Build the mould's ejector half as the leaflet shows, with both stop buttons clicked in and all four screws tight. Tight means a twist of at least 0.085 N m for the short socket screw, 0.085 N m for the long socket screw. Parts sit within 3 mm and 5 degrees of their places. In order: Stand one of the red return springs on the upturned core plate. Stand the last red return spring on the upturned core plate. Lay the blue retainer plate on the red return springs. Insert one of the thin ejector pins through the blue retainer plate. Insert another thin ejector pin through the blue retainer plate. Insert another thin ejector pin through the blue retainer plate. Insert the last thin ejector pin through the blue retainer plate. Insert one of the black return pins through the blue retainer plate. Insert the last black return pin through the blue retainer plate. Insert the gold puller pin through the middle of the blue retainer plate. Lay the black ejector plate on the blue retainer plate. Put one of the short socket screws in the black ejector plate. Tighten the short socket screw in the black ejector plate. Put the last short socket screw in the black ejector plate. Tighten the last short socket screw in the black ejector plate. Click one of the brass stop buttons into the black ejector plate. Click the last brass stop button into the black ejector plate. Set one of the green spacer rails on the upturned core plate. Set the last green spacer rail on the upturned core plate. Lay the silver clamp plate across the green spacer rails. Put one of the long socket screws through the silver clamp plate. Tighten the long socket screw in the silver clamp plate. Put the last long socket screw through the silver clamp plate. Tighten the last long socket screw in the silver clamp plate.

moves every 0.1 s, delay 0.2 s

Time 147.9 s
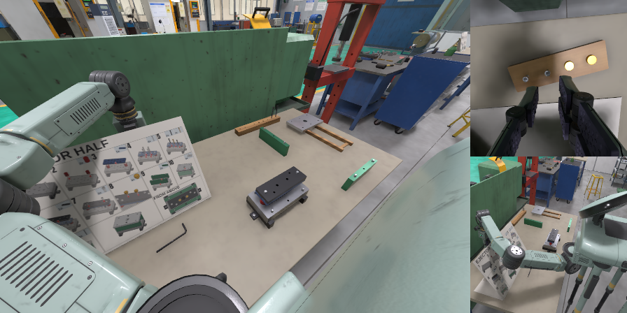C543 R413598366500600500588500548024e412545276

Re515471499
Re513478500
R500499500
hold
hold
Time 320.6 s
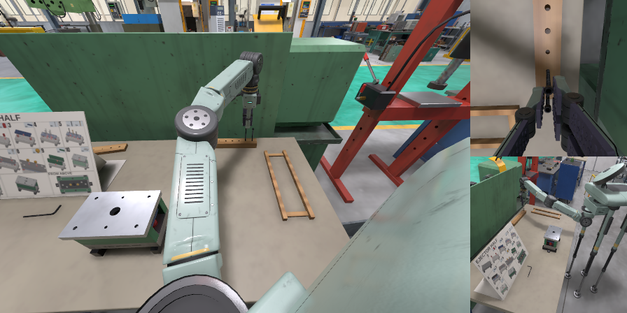C543 R514592410500600500499500600009e479551329

R469483472500497500500
R464485467500496500500
R461487464499495500500
R460487462499495500500
R460488461499495500500
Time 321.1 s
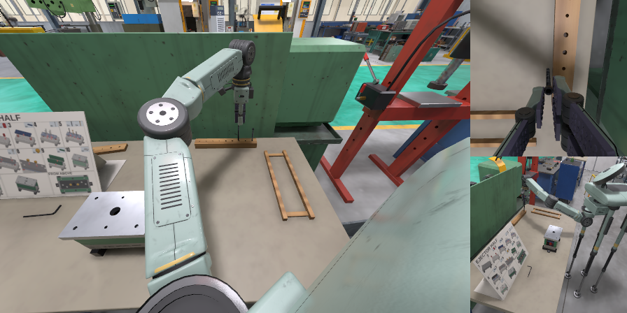C543 R501583398500600502495498600009e455543319

R461489463499496499500
R460490463499496499500
R460490463499496500500
R460489462499496500500
R461489463498496500500
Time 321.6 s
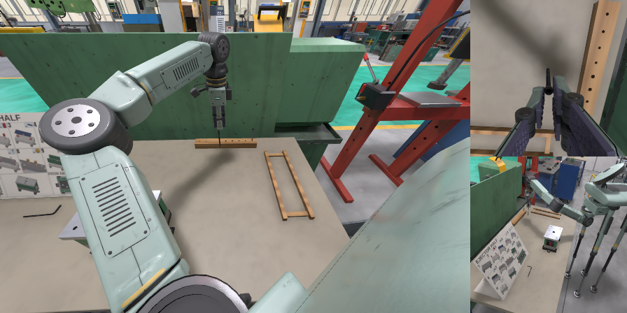C543 R481577378500600502487498599009e433537300

R461490463498496500500
R460490463499496500500
R460489462499496500500
R460489462499496500500
R460489462499496500500
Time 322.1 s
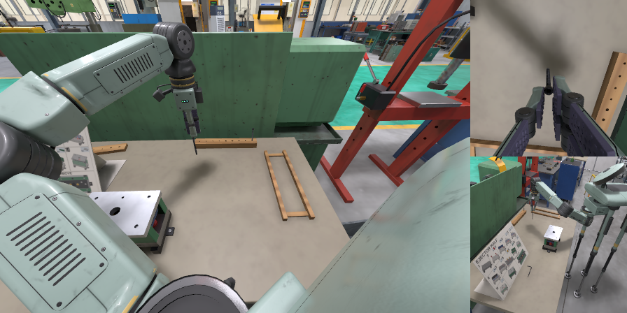C543 R460572359500600501480499598009e419535279

R461489463499496500500
R460489463499496500500
R460490462499496500500e488506459
R460490463500496500500
R460490463500496500500
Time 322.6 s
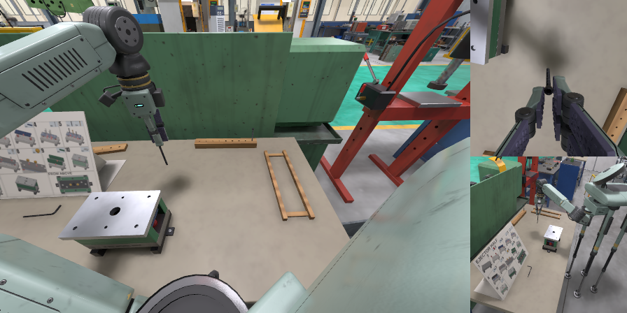C543 R440566340500600501473499596009e412535256

R460489462499496500500
R462489464499496500500
R470492471499497500500
R478494479499498500500
R488497489
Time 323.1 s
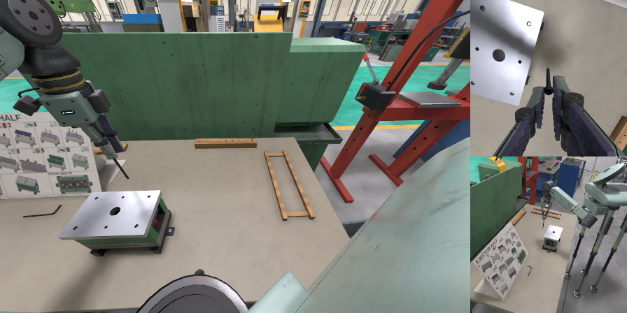C543 R420561321500600501466499594009e410538238

hold
R499500500
hold
R500500500
hold
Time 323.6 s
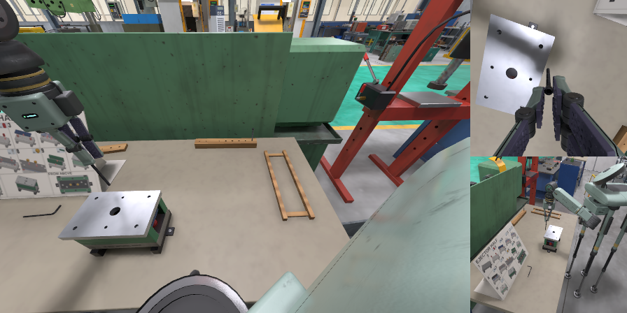C543 R416559317500600501465499594009e410538235

R505502496e498504497
R513506489
R518508485
R518508484
R513506489500500500500
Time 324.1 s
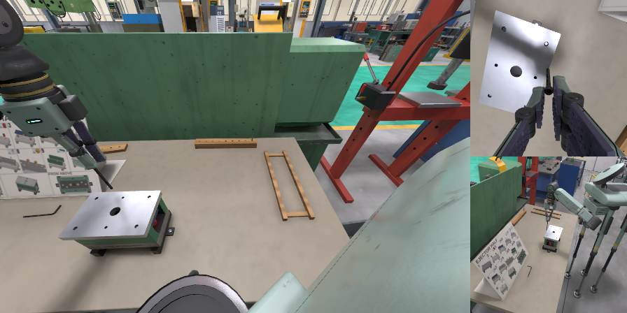C543 R420562313499600501465499594009e410539232

R506503495
R502500499500500500500
hold
R500500500
R502501500
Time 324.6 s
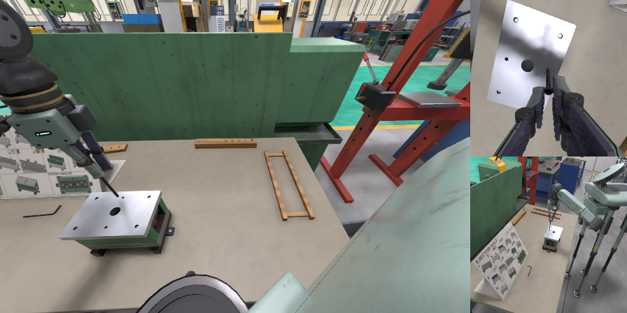C543 R423563310499600501465499594009e410540229

R505502502
R506501502
hold
R501502500
R500505500
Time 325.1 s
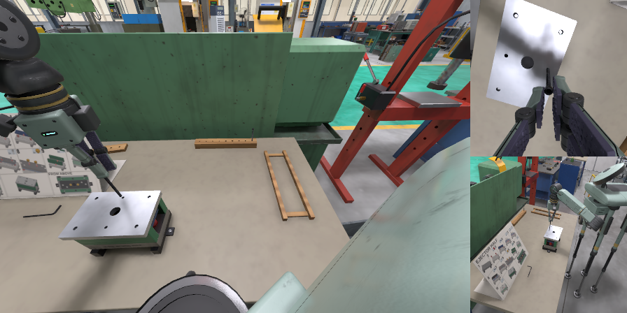C543 R425564311499600501465499594009e410539229

R500507500
R500507500
R500505500
hold
hold
